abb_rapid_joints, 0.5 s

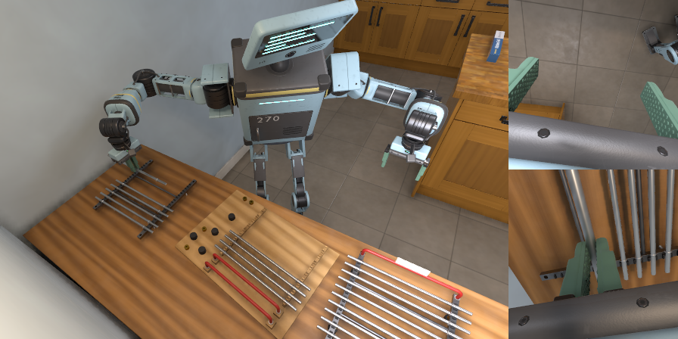R joints 110 117 -86 112 -88 89 -60, 238 -620 958, 0 0 -100, 82 -58 0, 9. L joints 66 71 -27 120 85 -110 -1, 399 402 980, -1 0 -100, -64 -76 1, 110. Torso joints 425. Base. Camera 1094 -106 1754, -70 -2 -71, 5 100 -8
T_ROB_R: MoveAbsJ [110.4,117.0,-86.4,111.8,-88.4,89.2,-60.0], vmax, fine, tool0;
T_ROB_R: g_MoveTo 8.9;
T_ROB_L: MoveAbsJ [65.6,71.3,-27.3,119.6,85.1,-110.0,-0.8], vmax, fine, tool0;
T_ROB_L: g_MoveTo 110.0;
Set_torso [425.4];
Set_base [0.0,0.0,0.0];

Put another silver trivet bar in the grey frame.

T_ROB_R: MoveAbsJ [108.6,113.5,-93.9,111.8,-91.4,80.4,-56.4], vmax, fine, tool0;
T_ROB_R: g_MoveTo 0.0;
T_ROB_L: MoveAbsJ [65.6,71.3,-27.4,119.5,85.1,-110.0,-0.8], vmax, fine, tool0;
